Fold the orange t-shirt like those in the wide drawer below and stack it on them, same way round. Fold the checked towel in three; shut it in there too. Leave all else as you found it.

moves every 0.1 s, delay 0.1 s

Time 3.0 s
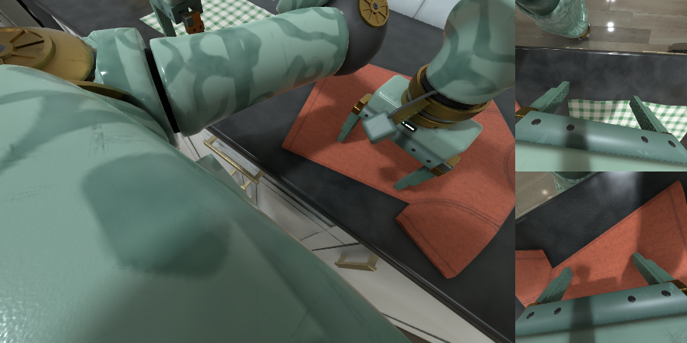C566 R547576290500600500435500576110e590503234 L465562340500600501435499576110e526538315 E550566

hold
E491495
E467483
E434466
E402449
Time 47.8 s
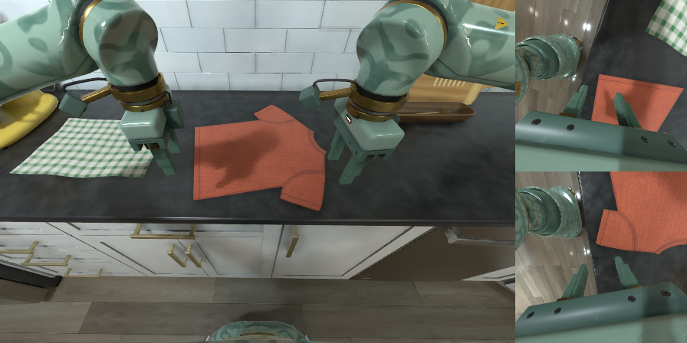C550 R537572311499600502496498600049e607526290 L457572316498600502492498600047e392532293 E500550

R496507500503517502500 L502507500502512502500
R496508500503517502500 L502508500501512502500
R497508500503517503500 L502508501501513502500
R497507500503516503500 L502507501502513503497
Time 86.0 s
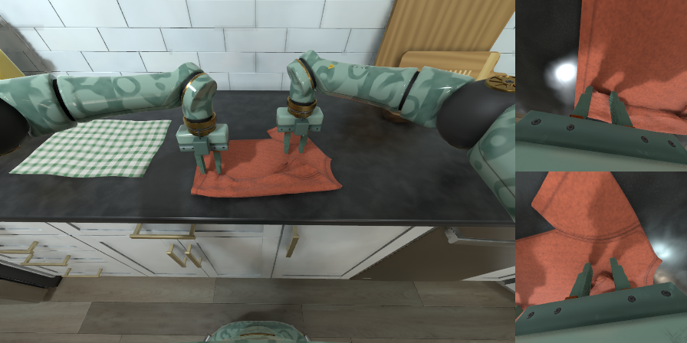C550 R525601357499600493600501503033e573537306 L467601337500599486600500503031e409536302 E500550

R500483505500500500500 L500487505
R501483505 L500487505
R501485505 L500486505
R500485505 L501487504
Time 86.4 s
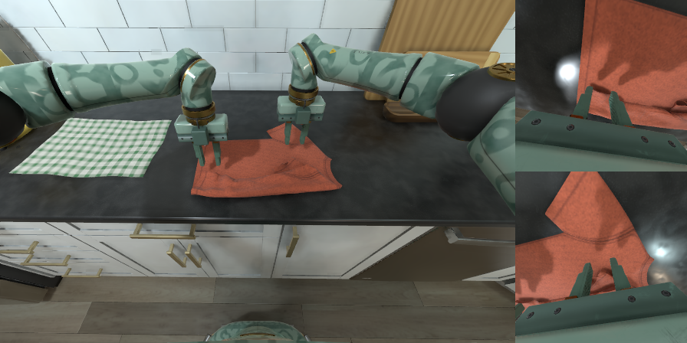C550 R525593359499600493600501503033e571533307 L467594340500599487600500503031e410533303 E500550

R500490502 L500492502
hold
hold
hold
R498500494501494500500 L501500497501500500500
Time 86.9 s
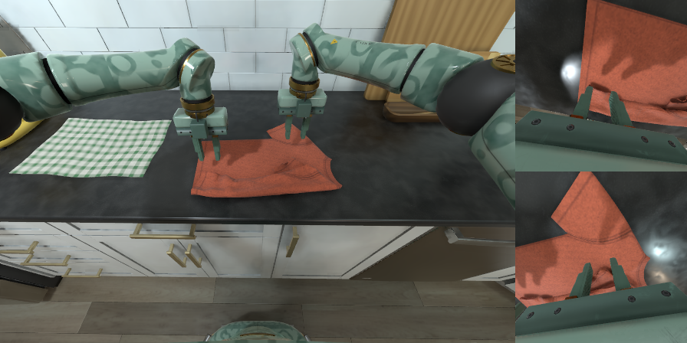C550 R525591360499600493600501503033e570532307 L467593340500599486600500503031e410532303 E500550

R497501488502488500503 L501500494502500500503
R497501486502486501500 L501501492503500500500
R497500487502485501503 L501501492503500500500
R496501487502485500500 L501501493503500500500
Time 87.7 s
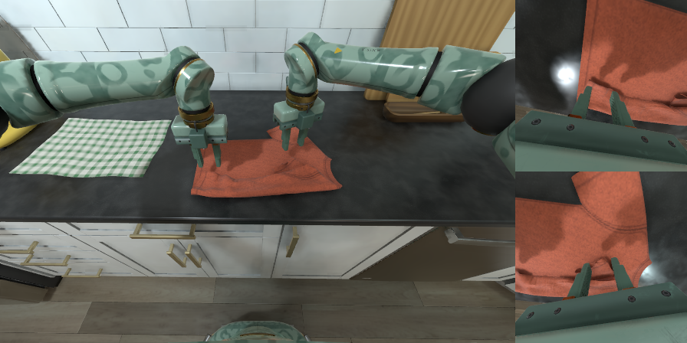C550 R522593349500600498591501542040e579531305 L468594335500600494600500503034e406532301 E500550

R496501487501486500500 L501501493503500500500
R497502487501486500500 L501501493503500500500
R497501488502487501500 L501501494503500500500
R498500492501492501500 L501500496
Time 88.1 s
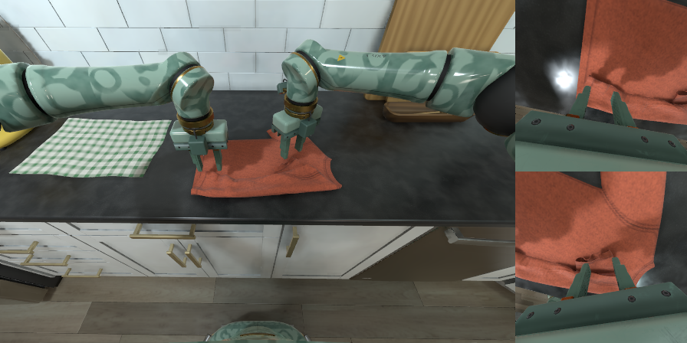C550 R521593344499600501580500561040e582530304 L468595332500600499600500503038e404533300 E500550

hold
hold
hold
R499505501 L499504500
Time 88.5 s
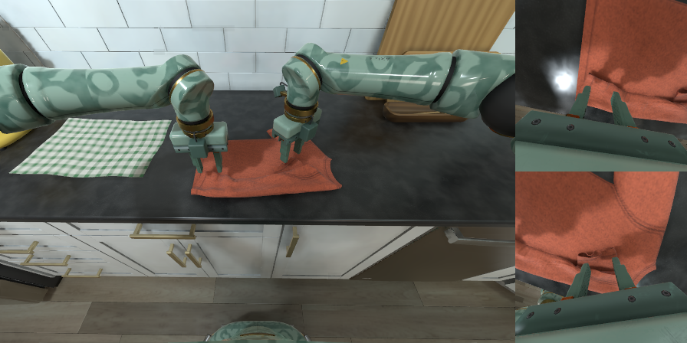C550 R520594343499600501577500564040e582530304 L468595332500600500600500503038e404533300 E500550

R497510502500500499500 L499509500500500501500
R497512502 L499511501
R497511502499500499500 L499510501
R497511502 L500510500
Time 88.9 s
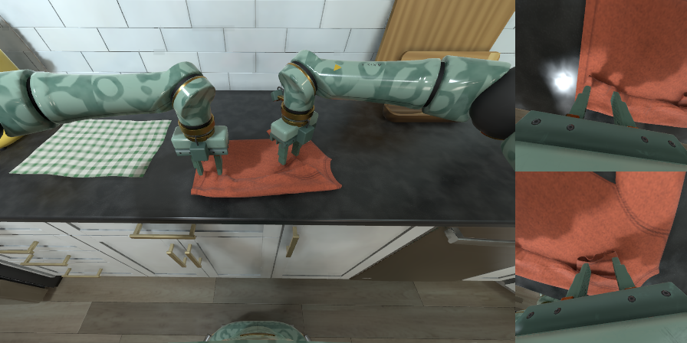C550 R519598344500600501577500564040e580533305 L468599332499600500600501503038e404535300 E500550

R497511502 L500509500
R498508501 L500507500
R499505500 L500505500
R500504500 L500504500
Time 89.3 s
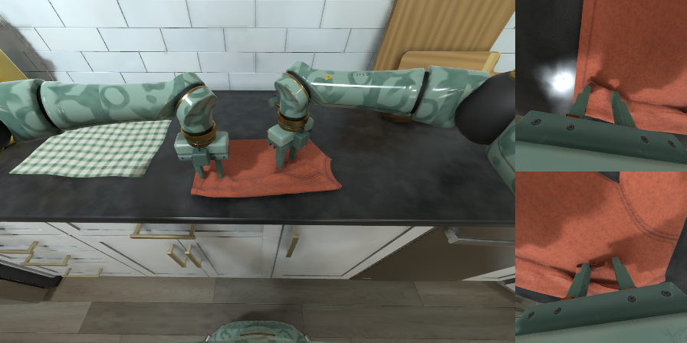C550 R518602345500600500577500564040e578535305 L468603332499600500600501503038e404537300 E500550

R500504499 L500504499
R500503499
hold
hold
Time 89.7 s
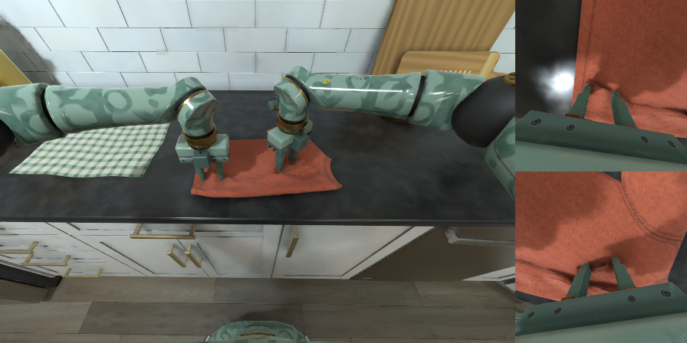C550 R518604345500600500577500564040e578536306 L468604332499600500600501503038e404538301 E500550

L500500500
hold
R500500500500500500490 L500500499500500500490
R500500500500500500490 L500500499500500500490
L500500500500500500497
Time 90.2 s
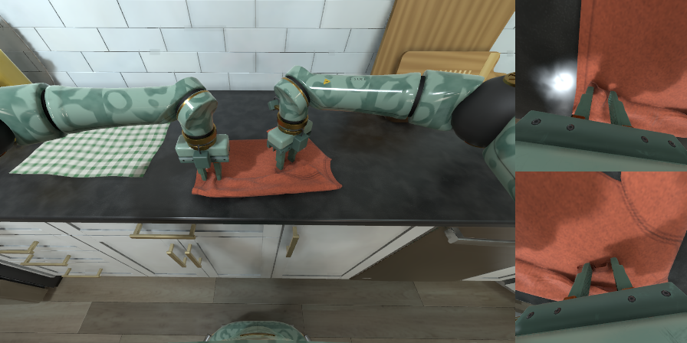C550 R518604345500600500577500564030e578536306 L468604332499600500600501503028e404538301 E500550

R500500499500500500497
hold
hold
R500499500500500500490 L500499499500500500490
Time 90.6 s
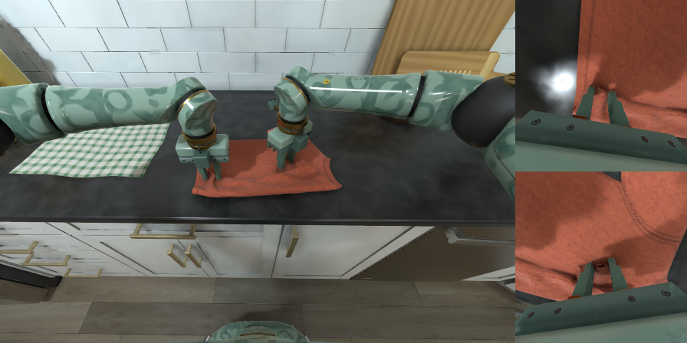C550 R518604345500600500577500564027e578536306 L468604333499600500600501503025e404538301 E500550

R500499500500500500490 L500499499500500500490
R500500499500500500497 L500500500500500500497
hold
R500500500500500500497
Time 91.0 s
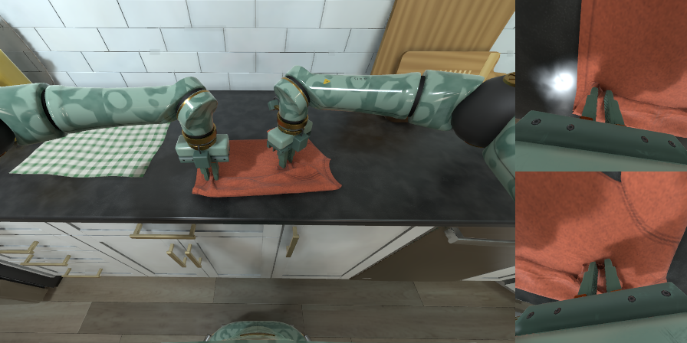C550 R518604345500600500577500564015e578536306 L468604333499600500600501503013e404538301 E500550

hold
hold
R500500499500500500494 L500500499500500500494
R500500499500500500494 L500500499500500500494
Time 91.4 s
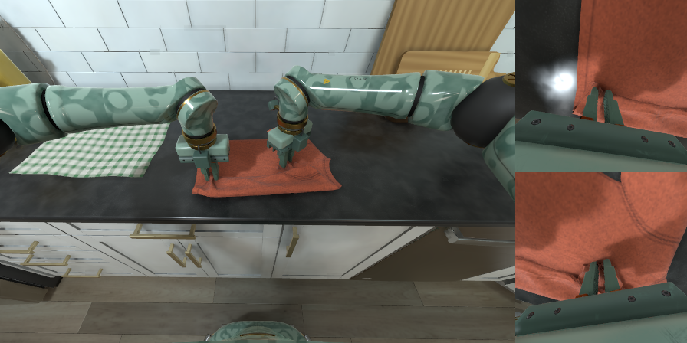C550 R518604345500600500577500564004e578536306 L468604332499600500600501503005e404538301 E500550

hold
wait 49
R501495499 L500497499
R502491497 L500495498
R502489496 L500494497
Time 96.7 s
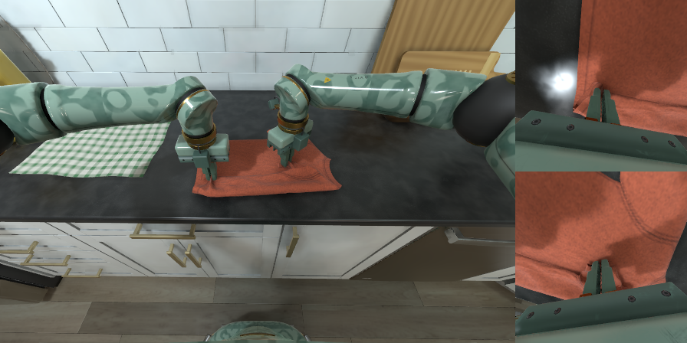C550 R519602344500600500577500564004e579535305 L468603332499600500600501503005e404537300 E500550

R502489496 L500494497
R502489497 L500494497
R502490497 L500495497
hold
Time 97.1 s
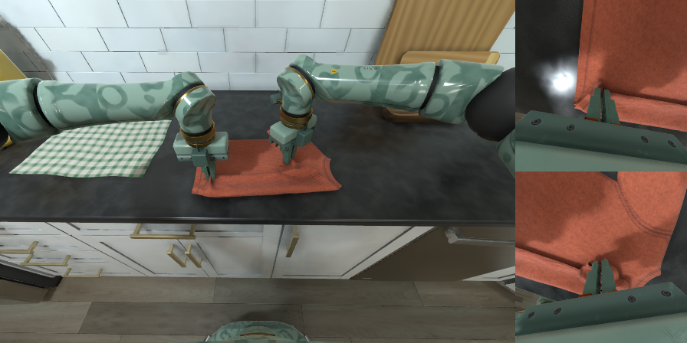C550 R520597343500600500577500564004e580532305 L468601331499600500600501503005e404536300 E500550

L500498500
hold
hold
R500499499 L500500499
R500498499500501500500
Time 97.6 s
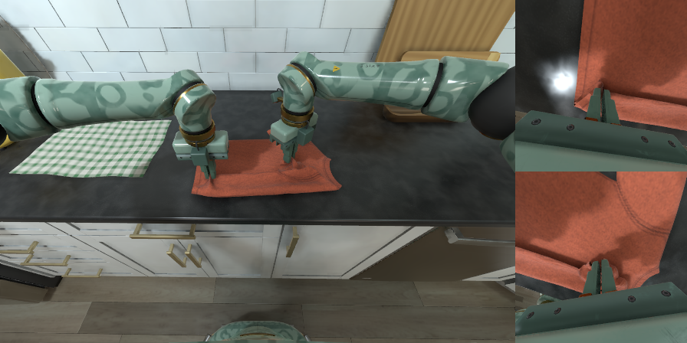C550 R520597343500600500577500564004e580532305 L468600331499600500600501503005e404536300 E500550

R501492496502502501500 L499498497502500500500
R502486492503503502500 L499497496503500500500
R503484489504503503500 L499496495503500500500
R503484489504504503500 L499496494503500500500
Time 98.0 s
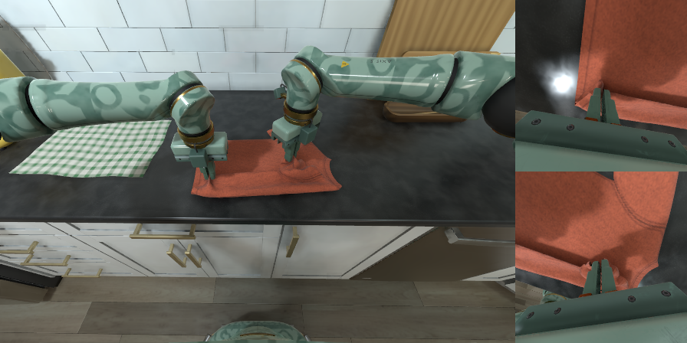C550 R520592340498600504579499561004e585530303 L467599330499600503600500503005e402535299 E500550

R503484490503504502500 L500496495503500500500
R502484490503504502500 L499496495503500500500
R502484490503504503500 L499495495503500500500
R503483490504503503500 L499495495503500500500
